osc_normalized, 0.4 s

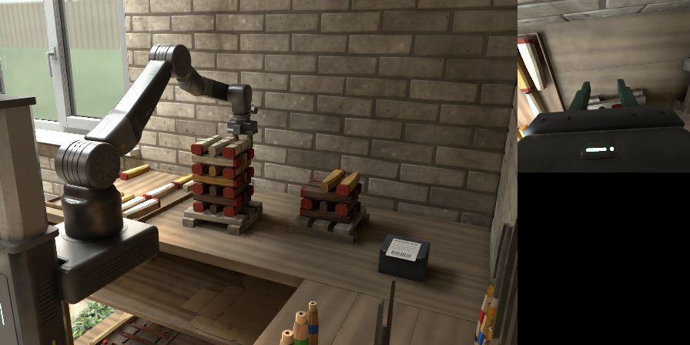R 783 -34 200, 9 0 -100, 2 -100 0, 47. Base. Camera -689 -893 625, 84 45 -29, 48 -88 1

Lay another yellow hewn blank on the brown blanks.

[0.019, 0.564, -0.216, 0.002, 0.039, -0.003, 0.14, 0.000, 0.000, 0.000]
